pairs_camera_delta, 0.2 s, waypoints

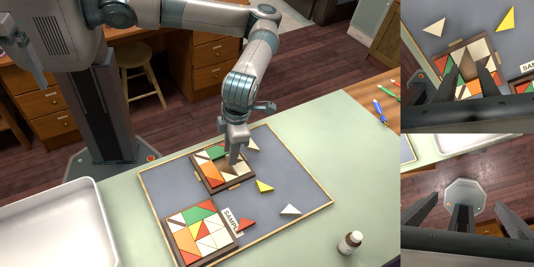R -444 -117 702, 0 65 76, -100 2 -3, 128. L 89 63 879, -1 65 76, 16 75 -64, 40. Base. Camera 776, 0 -65 -76

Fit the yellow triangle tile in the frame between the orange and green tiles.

R: position x=+0 y=+0 z=+0 rotation rx=+0.1 ry=+0.0 rz=+0.0 | L: position x=+39 y=+29 z=-25 rotation rx=-0.5 ry=+11.0 rz=+13.0 | base forward=+0 left=+0 turn_left=+0.0
